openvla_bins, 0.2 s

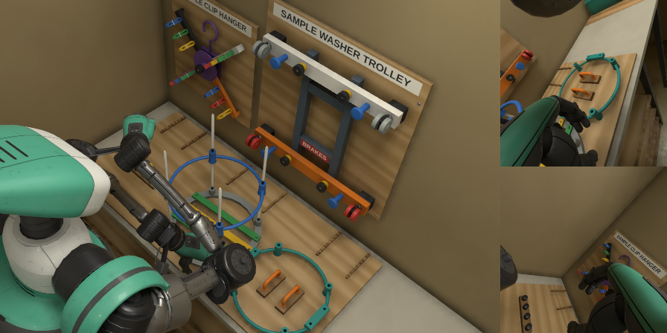R -292 -67 1394, -6 30 95, -9 -95 29, 50, tips 15 16 124, 23 80 125, 6 81 125, -10 40 66, -21 39 60. L -133 274 1418, -6 66 75, -99 4 -11, 34, tips 15 -22 124, 24 -71 125, 6 -72 125, -10 -41 66, -21 -39 59. Base. Camera 2204, 6 -66 -75

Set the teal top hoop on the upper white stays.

128 126 121 125 130 131 128 128 127 128 128 129 128 128 129 128 128 128 127 128 128 127 134 131 131 130 129 130 90 128 128 128 128 128 128 128 128 128 128 128 128 128 128 128 128 128 128
